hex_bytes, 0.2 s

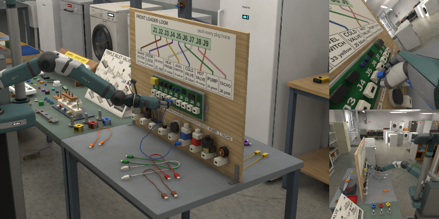R 15 740 2223, 82 16 55, 55 6 -84, 12, tips 16 28 125, 15 66 126, 6 43 76. Base. Camera 995, 0 33 94, 100 1 0

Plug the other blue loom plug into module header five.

8018027E5800800800DE78008008008008008008008008008018007FD
